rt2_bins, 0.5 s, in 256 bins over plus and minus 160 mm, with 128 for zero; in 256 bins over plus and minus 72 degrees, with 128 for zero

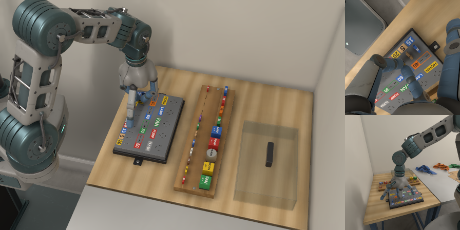R 367 251 867, 0 7 -100, 100 0 0, 0, tips 0 -11 156, 108 0 151, 0 9 157, -107 0 150. Base. Camera 675 -619 1833, -15 64 -75, 97 24 1

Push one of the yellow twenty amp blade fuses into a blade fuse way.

0 130 128 125 128 128 128 255 128 128 128 128 128 128 128 128 128 128 128 128 128 128 128
